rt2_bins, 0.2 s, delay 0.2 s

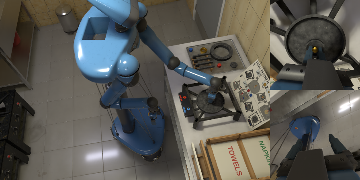R 194 -216 73, 0 0 -100, 0 -100 0, 94. L 600 -54 93, 0 0 -100, 24 97 0, 20. Base. Camera 351 -1021 1716, -17 53 -83, 98 12 -12

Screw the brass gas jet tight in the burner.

0 128 128 128 128 128 128 0 128 128 128 128 129 129 159 128 128 128
